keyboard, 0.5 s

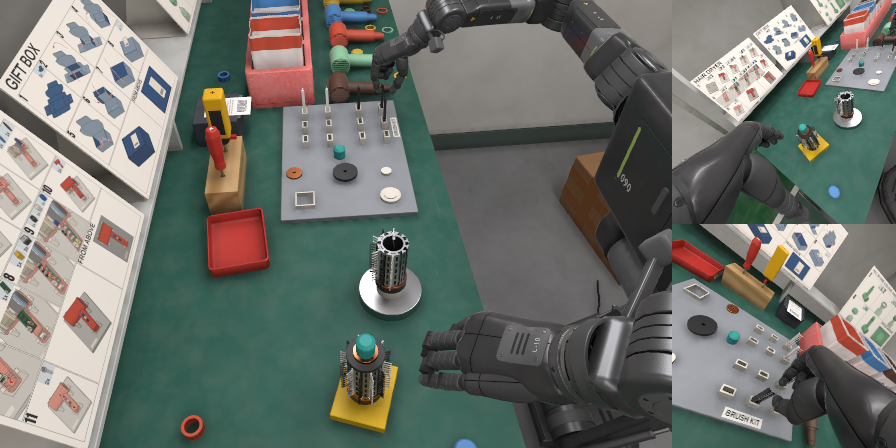R 96 716 1090, -9 100 0, -99 -9 9, 6, tips 15 32 124, 15 62 126, 6 43 74, -10 40 66, -21 39 60. L 145 506 252, 8 98 16, 89 0 -45, 96, tips 15 12 123, 21 -106 124, 4 -106 125, -13 -107 122, -28 -104 102. Base. Camera 840, -3 74 67, 100 3 0

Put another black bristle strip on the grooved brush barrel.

R> a1 f1 s1 x1
